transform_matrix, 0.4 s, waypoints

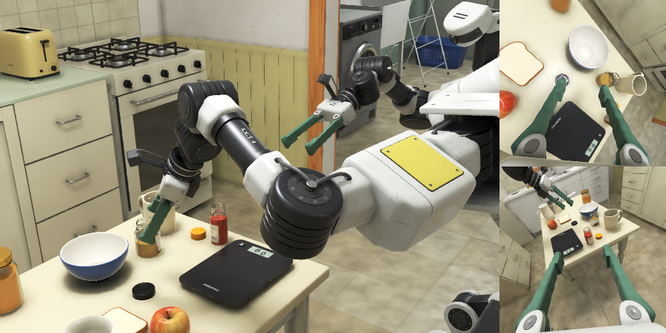R 563 136 206, 25 87 -42, 94 -32 -11, 84. L 631 584 160, 54 5 -84, 52 -81 28, 71. Camera -195 1300 723, 57 -72 -38, -79 -61 -3
right matrix: 0.231 0.940 0.251 0.563 0.371 -0.324 0.870 0.136 0.899 -0.108 -0.424 0.206; gripper: 0.084
left matrix: 0.666 0.516 0.539 0.631 0.586 -0.809 0.051 0.584 0.462 0.282 -0.841 0.160; gripper: 0.071

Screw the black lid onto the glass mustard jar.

right matrix: 0.180 0.905 0.385 0.597 0.343 -0.425 0.838 0.206 0.922 -0.019 -0.387 0.204
left matrix: 0.763 0.636 0.118 0.638 0.639 -0.769 0.011 0.611 0.097 0.067 -0.993 0.110
